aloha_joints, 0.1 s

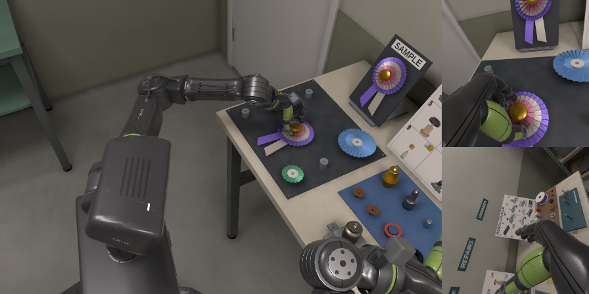R joints 135 51 -87 113 -124 94 -9, 510 -244 420, 95 31 -5, 28 -91 -31, 96, tips 15 -12 123, 21 106 124, 4 106 125, -13 107 122, -28 104 102. L joints 69 72 -57 107 57 -73 80, 539 375 40, 24 -29 -93, -78 -62 -1, 29, tips 15 -17 124, 15 -77 126, 6 -43 74, -10 -40 66, -21 -39 59. Torso joints 223. Base. Camera 100 -394 965, 17 62 -77, 96 -27 -1
[1.198, 1.251, -0.997, 1.869, 0.991, -1.279, 1.393, 0.30, 0.015, -0.017, 0.124, 0.015, -0.077, 0.126, 0.006, -0.043, 0.074, -0.010, -0.040, 0.066, -0.021, -0.039, 0.059, 2.349, 0.894, -1.516, 1.964, -2.169, 1.634, -0.153, 1.00, 0.015, -0.012, 0.123, 0.021, 0.106, 0.124, 0.004, 0.106, 0.125, -0.013, 0.107, 0.122, -0.028, 0.104, 0.102, 0.223, 0.000, 0.000, 0.000]

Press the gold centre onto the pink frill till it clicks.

[1.199, 1.251, -0.997, 1.869, 0.991, -1.280, 1.393, 0.16, 0.015, -0.026, 0.124, 0.015, -0.071, 0.125, 0.006, -0.043, 0.074, -0.010, -0.041, 0.065, -0.022, -0.039, 0.059, 2.349, 0.894, -1.517, 1.965, -2.169, 1.634, -0.153, 1.00, 0.015, -0.012, 0.123, 0.021, 0.106, 0.124, 0.004, 0.106, 0.125, -0.013, 0.107, 0.122, -0.028, 0.104, 0.102, 0.223, 0.000, 0.000, 0.000]
